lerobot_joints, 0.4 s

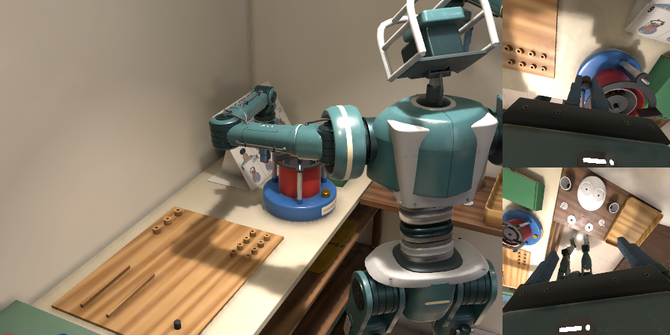R joints 136 27 -123 61 -51 102 -154, 524 -243 517, 0 0 -100, 0 -100 0, 110. L joints 80 57 -83 89 85 -90 86, 497 340 209, -1 0 -100, 81 -58 -1, 17. Torso joints 479. Base. Camera -1281 575 1101, 88 -9 -46, -12 -99 -3
{"right_j1.pos": 135.7, "right_j2.pos": 27.2, "right_j3.pos": -123.3, "right_j4.pos": 61.0, "right_j5.pos": -51.4, "right_j6.pos": 102.2, "right_j7.pos": -154.0, "right_grip.pos": 100, "left_j1.pos": 80.4, "left_j2.pos": 57.0, "left_j3.pos": -83.1, "left_j4.pos": 88.6, "left_j5.pos": 85.1, "left_j6.pos": -89.5, "left_j7.pos": 85.6, "left_grip.pos": 15, "t1.pos": 479.4, "forward.pos": 0.0, "left.pos": 0.0, "turn_left.pos": 0.0}

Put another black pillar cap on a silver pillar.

{"right_j1.pos": 135.7, "right_j2.pos": 27.2, "right_j3.pos": -123.3, "right_j4.pos": 61.0, "right_j5.pos": -51.4, "right_j6.pos": 102.2, "right_j7.pos": -154.0, "right_grip.pos": 100, "left_j1.pos": 84.6, "left_j2.pos": 40.1, "left_j3.pos": -81.3, "left_j4.pos": 66.1, "left_j5.pos": 84.0, "left_j6.pos": -93.5, "left_j7.pos": 79.8, "left_grip.pos": 0, "t1.pos": 479.4, "forward.pos": 0.2, "left.pos": 0.0, "turn_left.pos": 0.0}
